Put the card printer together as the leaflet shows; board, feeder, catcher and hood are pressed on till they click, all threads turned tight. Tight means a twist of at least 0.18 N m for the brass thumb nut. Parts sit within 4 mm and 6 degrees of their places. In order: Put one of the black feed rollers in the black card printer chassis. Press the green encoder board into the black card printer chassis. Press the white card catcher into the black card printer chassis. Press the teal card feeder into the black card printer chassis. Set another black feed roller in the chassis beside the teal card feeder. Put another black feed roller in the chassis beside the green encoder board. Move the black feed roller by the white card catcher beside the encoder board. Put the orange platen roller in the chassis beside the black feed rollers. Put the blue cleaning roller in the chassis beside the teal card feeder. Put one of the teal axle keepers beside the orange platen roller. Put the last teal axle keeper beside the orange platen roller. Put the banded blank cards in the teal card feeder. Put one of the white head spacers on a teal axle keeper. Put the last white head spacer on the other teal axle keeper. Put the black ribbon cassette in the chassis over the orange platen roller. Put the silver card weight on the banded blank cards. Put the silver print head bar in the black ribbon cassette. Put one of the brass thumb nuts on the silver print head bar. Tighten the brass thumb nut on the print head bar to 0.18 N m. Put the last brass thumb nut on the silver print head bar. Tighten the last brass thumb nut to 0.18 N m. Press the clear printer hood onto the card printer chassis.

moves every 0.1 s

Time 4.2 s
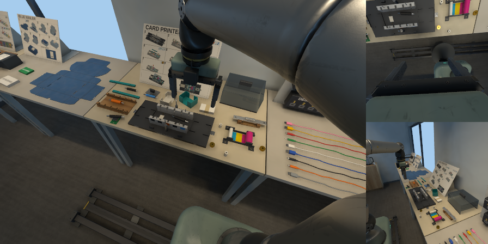C551 R508580337500600500595500468110e542519253 E520551

hold
B500502500
B500508500
B500516500
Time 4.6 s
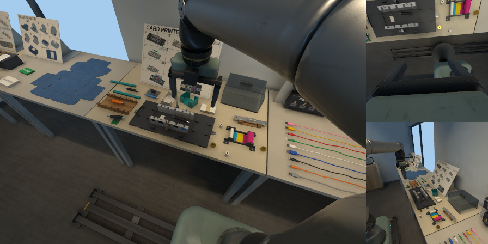C551 R508580337500600500595500468110e543519253 E520551

B500524500
B500531500
B500538500
B500545500
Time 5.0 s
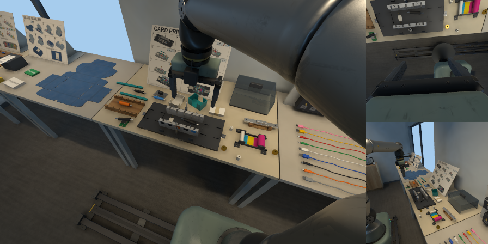C551 R508580337500600500595500468110e542519253 E520551

B500550500
B500555500
B500559500
B500563500
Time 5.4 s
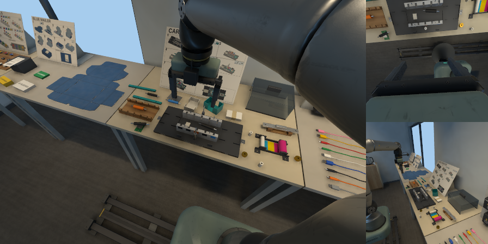C551 R508580337500600500595500468110e546519252 E520551

B500566500
B500569500
B501570500
B501569499
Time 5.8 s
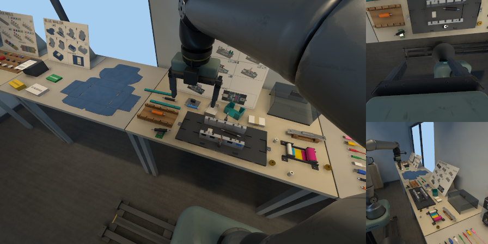C551 R508580337500600500595500468110e543519253 E520551

B499568499
B499567500
B501565500
B501561500
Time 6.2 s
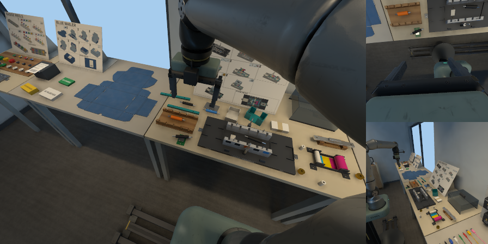C551 R508580337500600500595500468110e546519252 E520551

B500557500
B500552500
B500547500
B500541500
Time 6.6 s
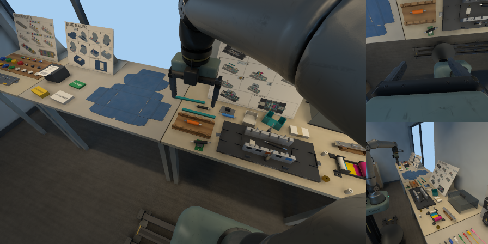C551 R508580337500600500595500468110e545519252 E520551

B500534500
B500527500
B500519500
B500511500
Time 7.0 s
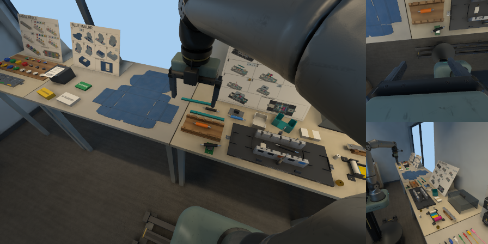C551 R508580337500600500595500468110e543519253 E520551

hold
hold
hold
hold
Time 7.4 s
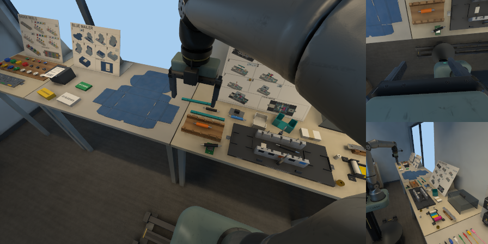C551 R508580337500600500595500468110e542519253 E520551

R500501500500501500460
R503503501500505500460
R507507503500510500460
R514515506500519500460
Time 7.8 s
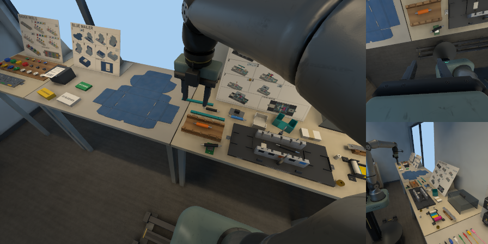C551 R510583338500600500590500457038e543519253 E520551

R519521508500527500475
R523525510500532500500
R525527511500535500500
R525527510500536500500
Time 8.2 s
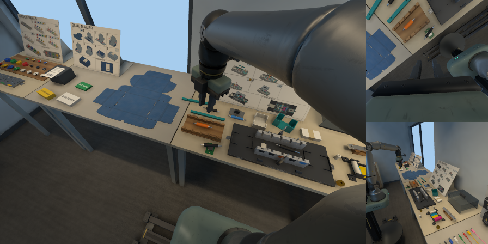C551 R519593342500600500563500422028e543519256 E520551

R524527509500536500500
R522529509500536500500
R520531509500535499500
R517531507501528499500
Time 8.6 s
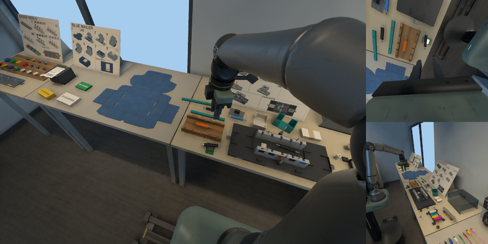C551 R530607346500600499507499400028e544520261 E520551

R513532505501520500500
R510536504500510500500
R507540503500503500500
R504541501
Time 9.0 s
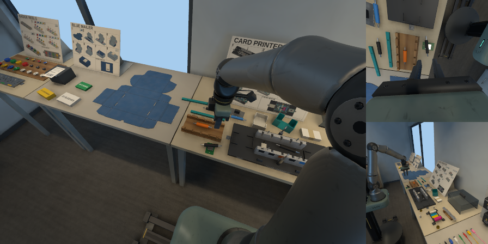C551 R534622348500600499494499400028e544522268 E520551

R502541500
R500541500
R500541500
R500541500
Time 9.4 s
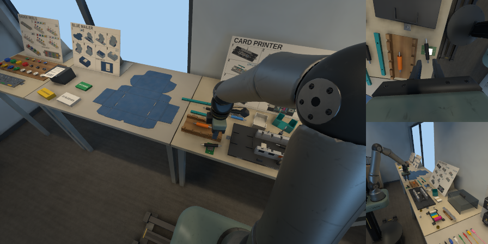C551 R534643348500600500494500400028e543525278 E520551

R500540500
R500530500
R500520500
R500510500
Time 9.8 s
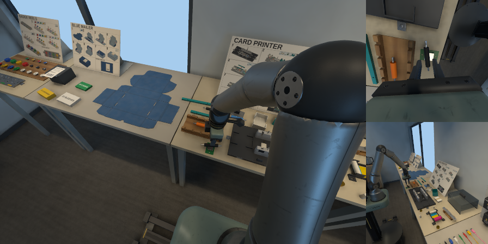C551 R534655348500600500494500400028e543529287 E520551

hold
hold
hold
hold
R500504500
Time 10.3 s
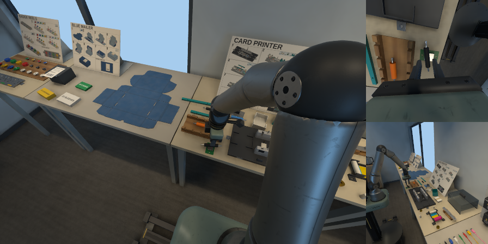C551 R534655348500600500494500400028e543529288 E520551

R500509500
R500515500
R499518499
R499515500
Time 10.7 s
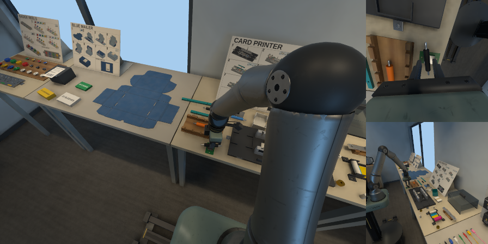C551 R534661348500600500494500400028e542532292 E520551

R500511500
hold
R500502500500500499472
R500500500
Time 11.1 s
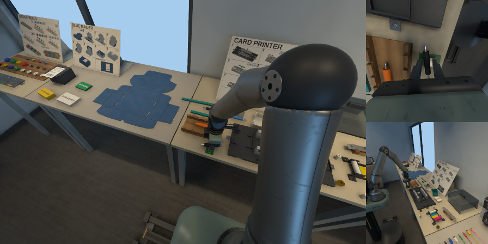C551 R534664348501600500494500400028e541533294 E520551

hold
hold
R500499500
R500492500
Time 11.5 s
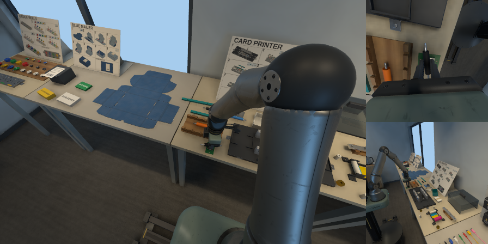C551 R534664348501600500494500400015e541533294 E520551

R503485501
R515480508500502500500
R529480516500505501500
R542489523500507501500
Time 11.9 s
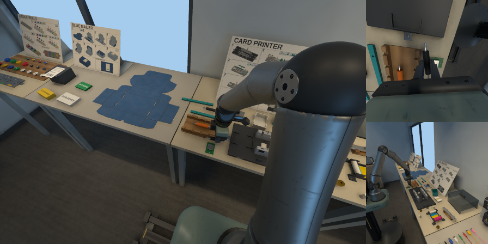C551 R541656351500600500490500400015e544531290 E520551

R551498528500509500500
R554502529500509500500
R553501529501509500500
R550501527501509499500
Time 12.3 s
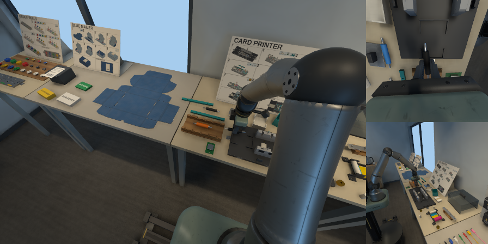C551 R566656366500600500475500403015e553536298 E520551

R545501525500508499500
R533501518500506500500
R521500511
R509500505501501500500
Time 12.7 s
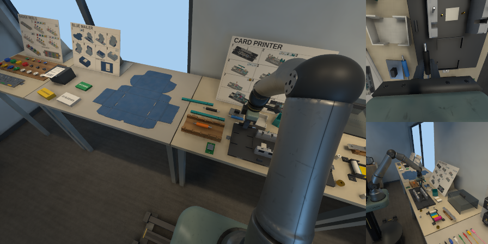C551 R579656373500600500468500405015e559541304 E520551

hold
hold
hold
R500504500
R500508500499500499500
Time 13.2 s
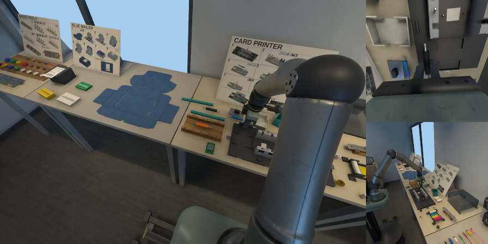C551 R579657373500600500468500405015e559542305 E520551

R500509500
R499508500
R500508499
R500509499
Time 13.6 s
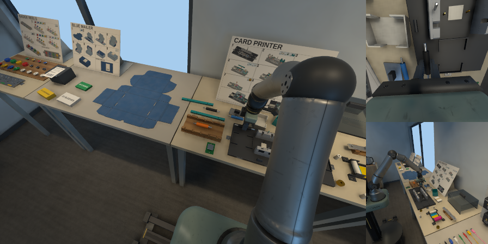C551 R579660373501600500468500405015e559544307 E520551

R501508500
R500507500
R500504500
hold
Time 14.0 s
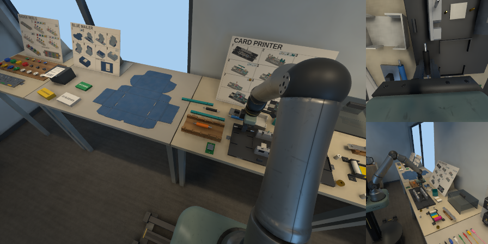C551 R579664373501600499468500405015e560545308 E520551

hold
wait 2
R500500500500500500510
hold
hold
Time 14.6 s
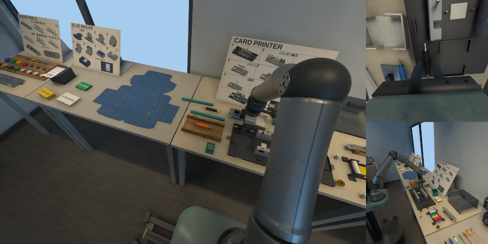C551 R579664373501600500468500405025e560545308 E520551

hold
R500496500
R500488500
R496481498500496500500
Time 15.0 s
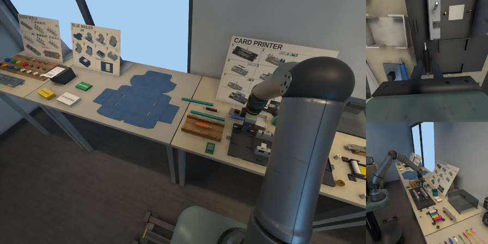C551 R579661373501600500468500405025e559544307 E520551

R488478493500488500500
R478483488500479500500
R469494483500470500500e498486483
R465502480500465500515
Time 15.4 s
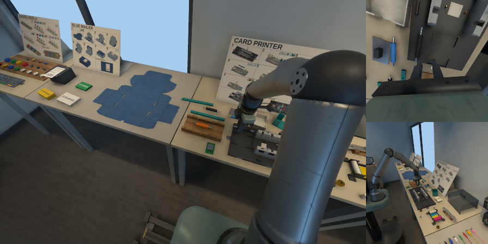C551 R570655368501600500498500400025e558537300 E520551

R464504479500463501500
R463504479499463501500
R464504479499464500500
R464505479500464500500
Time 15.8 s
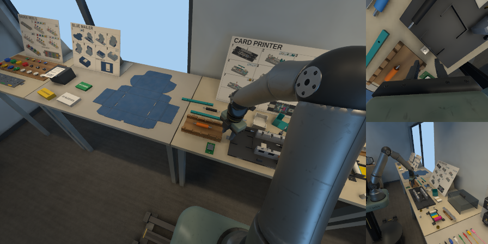C551 R552657357501600500559500419040e555534294 E520551

R464505479500463500500
R465504480499465500500
R466504481499467500500
R473503485500473501500
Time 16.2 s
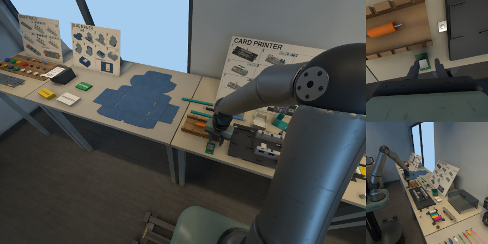C551 R537659348501600500592499460040e552531291 E520551

R483502490500482501500
R491501494499491500500
R496500498499497500500
R499500500
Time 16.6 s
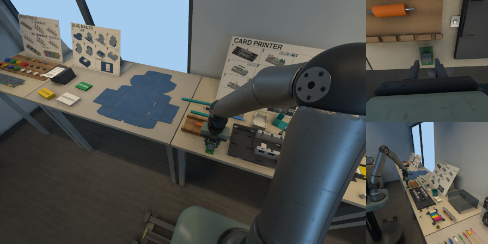C551 R534659346500600500596500472040e551531291 E520551

hold
hold
R500504501
R500508501501500500500
R501513501
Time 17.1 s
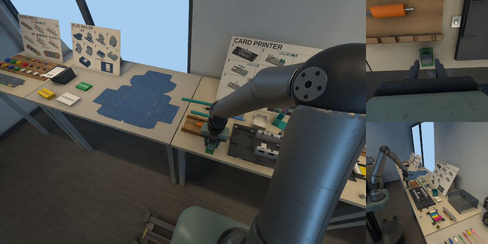C551 R534660346500600500596500472040e551532292 E520551

R501516501
R500514501
R500509501
R500505500
